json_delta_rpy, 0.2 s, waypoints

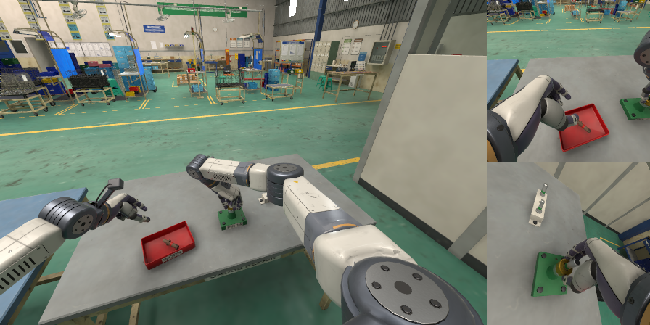R 576 -408 88, -1 -1 -100, -74 -67 1, 23, tips 10 27 123, 23 68 126, 4 62 124, -10 43 56, -22 42 51. L 655 -117 189, -9 -56 -82, -98 18 -1, 22, tips 15 -21 124, 15 -73 126, 6 -43 74, -10 -40 66, -22 -39 60. Base. Camera 115 -60 645, 63 -58 -52, -67 -74 0

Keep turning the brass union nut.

{"right": {"position": {"x": 3.1, "y": -1.3, "z": 1.0}, "rotation": {"roll": 0.1, "pitch": -0.7, "yaw": -4.0}, "grip": 0.08, "thumb": {"thumb_x": 14.0, "thumb_y": 38.0, "thumb_z": -17.0}, "index": {"index_x": -2.0, "index_y": -25.0, "index_z": -10.0}, "middle": {"middle_x": 1.0, "middle_y": -13.0, "middle_z": -7.0}, "ring": {"ring_x": 0.2, "ring_y": -0.1, "ring_z": 0.0}, "little": {"little_x": 0.5, "little_y": -0.2, "little_z": 0.3}}, "left": {"position": {"x": 0.8, "y": -0.3, "z": -0.7}, "thumb": {"thumb_x": 0.1, "thumb_y": -0.1, "thumb_z": 0.0}, "index": {"index_x": -0.1, "index_y": -0.2, "index_z": 0.1}, "middle": {"middle_x": 0.0, "middle_y": -0.1, "middle_z": 0.3}, "ring": {"ring_x": 0.0, "ring_y": 0.0, "ring_z": 0.1}, "little": {"little_x": 0.2, "little_y": 0.0, "little_z": 0.0}}, "base": {"forward": 0.0, "left": -0.1, "turn_left": 0.0}}
